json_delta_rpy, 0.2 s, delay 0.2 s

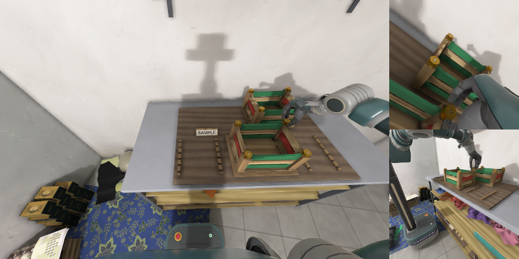R 511 -442 969, 2 -1 -100, 100 -5 2, 31, tips 15 24 124, 23 69 125, 6 70 125, -10 40 66, -21 39 59. Base. Camera 117 -22 1393, 64 0 -77, -2 -100 -1

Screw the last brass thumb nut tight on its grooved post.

{"arm": {"position": {"x": -0.1, "y": 0.6, "z": -1.0}, "rotation": {"roll": -0.1, "pitch": 0.0, "yaw": 17.5}, "grip": 0.33}}
